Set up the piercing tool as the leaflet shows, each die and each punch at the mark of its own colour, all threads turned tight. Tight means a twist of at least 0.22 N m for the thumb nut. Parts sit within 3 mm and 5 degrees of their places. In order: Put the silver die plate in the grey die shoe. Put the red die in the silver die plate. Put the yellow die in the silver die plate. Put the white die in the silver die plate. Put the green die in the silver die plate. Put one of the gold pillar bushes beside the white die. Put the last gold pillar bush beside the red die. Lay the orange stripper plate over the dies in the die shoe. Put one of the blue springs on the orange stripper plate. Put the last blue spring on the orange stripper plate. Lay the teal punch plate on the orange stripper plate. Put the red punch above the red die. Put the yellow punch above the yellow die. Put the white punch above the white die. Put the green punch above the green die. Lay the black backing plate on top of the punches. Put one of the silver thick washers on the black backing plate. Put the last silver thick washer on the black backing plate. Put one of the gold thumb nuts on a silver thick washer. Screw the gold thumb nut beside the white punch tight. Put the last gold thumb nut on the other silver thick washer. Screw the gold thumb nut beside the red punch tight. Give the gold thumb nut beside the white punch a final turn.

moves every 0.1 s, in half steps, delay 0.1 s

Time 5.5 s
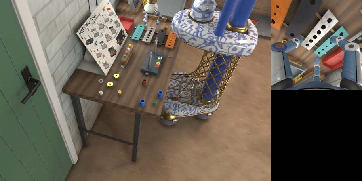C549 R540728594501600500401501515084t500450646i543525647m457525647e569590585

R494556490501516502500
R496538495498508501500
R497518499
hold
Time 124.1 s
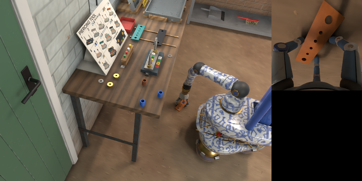C549 R639938590501600501425500566077t500453647i540523647m459524647e639798563

Ri496498500m504498500
Ri496498500m504498500
Ri496498500m504497500
R500502500i496497500m504497500
R500504500i496497500m505497500
R501506497i496497500
Ri495498500m505498500
hold
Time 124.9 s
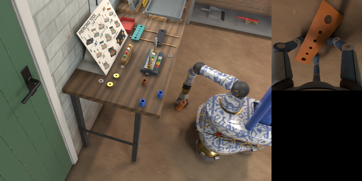C549 R638938590501600501425500566072t500452647i535520647m462521647e639798563

R501508497
Ri495497500
Rm502500500
R504506498m501501500
Rt500503499i496498499m504499499
Rt500509499i488494497m512494498
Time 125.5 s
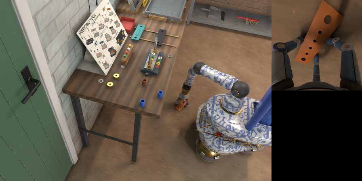C549 R638938590501600501425500566071t500451647i534519647m462520647e639798563

Rt500515498i481489494m520490495
R501506497t500517497i480488493m521489494
Rt500519497i484488494m517489494
Rt500520496i488489495m511490496
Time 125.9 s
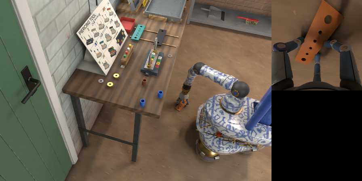C549 R639938590501600501425500566054t500453646i522517644m476518644e639799562

Ri492489496m506490497
R502506499i492488496m504490498
hold
Ri493487496m503490498
